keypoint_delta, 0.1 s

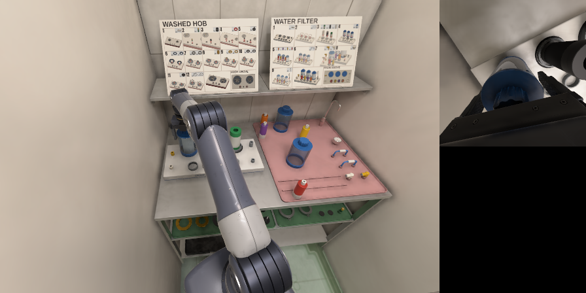R -165 598 672, 0 100 1, 100 0 -3, 106. Base. Camera 738, 0 70 71, 100 0 0

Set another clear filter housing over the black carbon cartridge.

R499488492501500500500500499 B500500500
